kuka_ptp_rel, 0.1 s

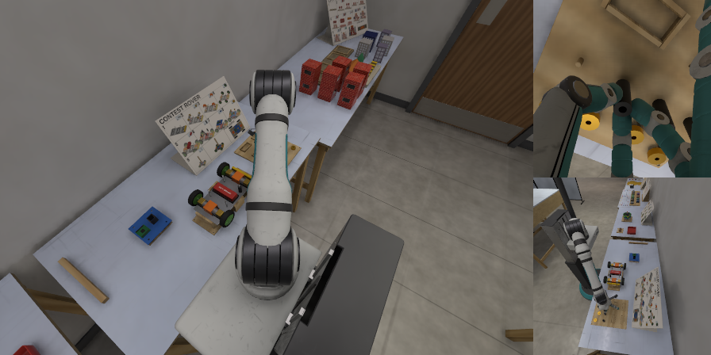R joints 59 57 80 0 43 52, 384 -533 901, 0 0 -100, -34 -94 0, 10, tips 0 -13 146, 95 -31 143, 8 11 146, -7 10 146, -100 -32 140. Torso joints 799. Base. Camera -18 122 1735, 32 -49 -81, -83 -55 0

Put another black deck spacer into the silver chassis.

PTP_REL {A1 -0.01, A2 -1.01, A3 0.24, A4 0.00, A5 0.76, A6 0.00}
GRIP(0.0)
